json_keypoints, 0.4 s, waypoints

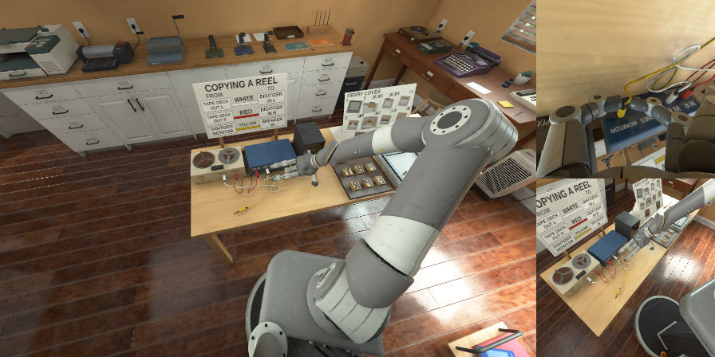R 598 148 35, 20 52 -83, -49 79 37, 10, tips 0 -17 158, 30 125 156, 0 16 160, -30 125 157. Camera 11 169 812, 56 10 -82, 17 -98 0
{"arm": {"points": [573.3, 85.5, 134.5, 605.0, 136.5, 29.5, 590.4, 159.9, 40.7], "thumb": [0.0, -17.5, 158.3], "index": [30.3, 125.2, 156.5], "middle": [0.0, 15.6, 160.2], "ring": [-30.3, 124.7, 156.8]}}

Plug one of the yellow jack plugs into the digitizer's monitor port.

{"arm": {"points": [577.4, 87.0, 134.6, 607.5, 140.5, 30.9, 596.2, 158.7, 39.5], "thumb": [0.0, -18.2, 158.5], "index": [30.3, 125.0, 156.7], "middle": [0.0, 7.8, 159.7], "ring": [-30.3, 124.9, 156.6]}}
